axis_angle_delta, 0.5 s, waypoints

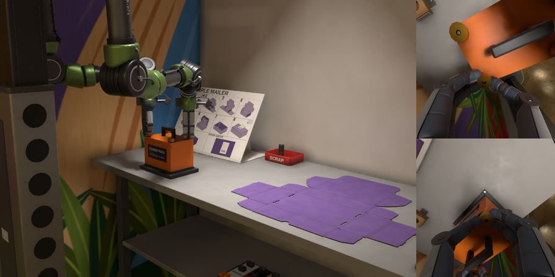R 464 -63 945, -2 -1 -100, -65 -76 2, 14, tips 0 -16 144, 12 16 146, -12 14 146. L 380 62 944, 1 1 -100, -50 -87 -1, 14, tips 0 16 144, 12 -16 146, -12 -14 146. Base. Camera -584 -1236 1285, 68 70 -22, 72 -70 1

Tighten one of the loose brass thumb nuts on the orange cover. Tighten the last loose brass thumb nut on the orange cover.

right position: 0.0 0.0 0.1; rotation: 0.08 -0.18 0.98 4.1; gripper: 2.2; thumb: 0.0 -0.5 0.0; index: 0.0 0.5 0.1; middle: 0.0 0.5 0.0
left position: 0.0 -0.1 0.1; rotation: -0.07 0.12 0.99 3.9; gripper: 2.2; thumb: 0.0 0.5 0.0; index: 0.0 -0.5 0.0; middle: 0.0 -0.5 0.0
base: 0.0 0.0 0.0
